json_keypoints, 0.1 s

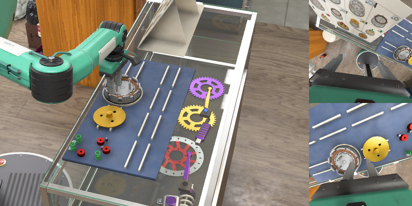R 511 -158 99, 1 1 -100, -42 -91 -1, 36. L 560 290 304, 0 0 -100, 0 -100 0, 110. Base. Camera 626 -1501 1170, 1 76 -65, 100 0 2
{"right": {"points": [510.1, -158.9, 218.7, 522.9, -132.7, 98.9, 499.2, -183.4, 98.4]}, "left": {"points": [559.8, 289.9, 424.4, 559.6, 224.6, 304.6, 559.5, 354.6, 304.3]}, "base": [0.0, 0.0, 0.000]}

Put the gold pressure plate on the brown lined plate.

{"right": {"points": [499.2, -200.2, 205.0, 513.4, -175.9, 85.0, 484.9, -224.1, 84.9]}, "left": {"points": [559.6, 289.1, 424.7, 559.3, 224.0, 304.8, 559.2, 354.0, 304.6]}, "base": [0.1, 0.2, 0.000]}
